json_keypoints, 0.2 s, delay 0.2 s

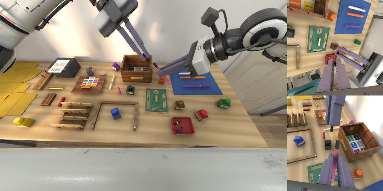R 442 -75 182, 30 64 -71, 90 -43 0, 12. L 453 -3 248, -25 -60 -76, 31 -79 52, 8. Base. Head 0 56. Camera 141 1 453, 56 0 -83, 0 -100 0
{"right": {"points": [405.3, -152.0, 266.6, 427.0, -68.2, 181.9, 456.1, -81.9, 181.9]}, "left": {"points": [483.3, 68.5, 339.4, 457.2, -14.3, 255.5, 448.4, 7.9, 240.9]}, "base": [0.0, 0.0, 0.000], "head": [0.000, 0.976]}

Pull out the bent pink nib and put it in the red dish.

{"right": {"points": [405.5, -226.8, 266.5, 432.6, -145.5, 181.9, 450.8, -154.1, 181.9]}, "left": {"points": [404.9, -2.6, 318.2, 391.1, -71.6, 220.4, 388.2, -54.4, 210.7]}, "base": [-0.1, 0.0, 0.000], "head": [-0.002, 0.976]}
